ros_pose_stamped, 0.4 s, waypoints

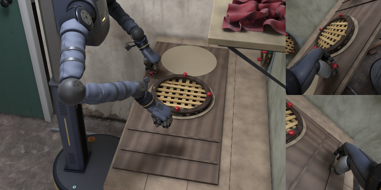R 430 -317 125, 0 0 -100, 100 -5 0, 14, tips 15 26 124, 15 67 126, 6 43 74, -10 40 66, -21 39 60. L 316 165 48, 0 0 -100, -88 48 0, 6, tips 15 -31 124, 16 -60 125, 7 -44 64, -10 -41 57, -22 -41 52. Base. Camera 541 -1525 1285, -12 76 -63, 99 15 -1
right_pose: {position: {x: 0.4301, y: -0.3171, z: 0.1255}, orientation: {x: -0.725, y: -0.689, z: -0.001, w: 0.000}}
right_gripper: {position: 0.0138}
right_thumb: {thumb_x: 0.0150, thumb_y: 0.0265, thumb_z: 0.1241}
right_index: {index_x: 0.0152, index_y: 0.0675, index_z: 0.1256}
right_middle: {middle_x: 0.0064, middle_y: 0.0431, middle_z: 0.0739}
right_ring: {ring_x: -0.0097, ring_y: 0.0401, ring_z: 0.0657}
right_little: {little_x: -0.0211, little_y: 0.0389, little_z: 0.0598}
left_pose: {position: {x: 0.3163, y: 0.1646, z: 0.0481}, orientation: {x: -0.510, y: 0.860, z: -0.001, w: 0.001}}
left_gripper: {position: 0.0064}
left_thumb: {thumb_x: 0.0153, thumb_y: -0.0308, thumb_z: 0.1241}
left_index: {index_x: 0.0155, index_y: -0.0601, index_z: 0.1253}
left_middle: {middle_x: 0.0066, middle_y: -0.0443, middle_z: 0.0638}
left_ring: {ring_x: -0.0098, ring_y: -0.0412, ring_z: 0.0570}
left_little: {little_x: -0.0216, little_y: -0.0405, little_z: 0.0517}
base: {forward: 0.0000, left: 0.0000, turn_left: 0.000}

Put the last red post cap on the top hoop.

right_pose: {position: {x: 0.4303, y: -0.3174, z: 0.1255}, orientation: {x: -0.725, y: -0.689, z: -0.002, w: 0.000}}
right_gripper: {position: 0.0141}
right_thumb: {thumb_x: 0.0151, thumb_y: 0.0266, thumb_z: 0.1241}
right_index: {index_x: 0.0150, index_y: 0.0672, index_z: 0.1255}
right_middle: {middle_x: 0.0063, middle_y: 0.0433, middle_z: 0.0736}
right_ring: {ring_x: -0.0097, ring_y: 0.0402, ring_z: 0.0649}
right_little: {little_x: -0.0208, little_y: 0.0388, little_z: 0.0598}
left_pose: {position: {x: 0.3372, y: 0.0825, z: 0.0837}, orientation: {x: -0.487, y: 0.873, z: -0.002, w: 0.001}}
left_gripper: {position: 0.0000}
left_thumb: {thumb_x: 0.0161, thumb_y: -0.0412, thumb_z: 0.1213}
left_index: {index_x: 0.0175, index_y: -0.0502, index_z: 0.1221}
left_middle: {middle_x: 0.0066, middle_y: -0.0453, middle_z: 0.0631}
left_ring: {ring_x: -0.0098, ring_y: -0.0421, ring_z: 0.0561}
left_little: {little_x: -0.0212, little_y: -0.0406, little_z: 0.0515}
base: {forward: -0.0001, left: 0.0000, turn_left: 0.000}
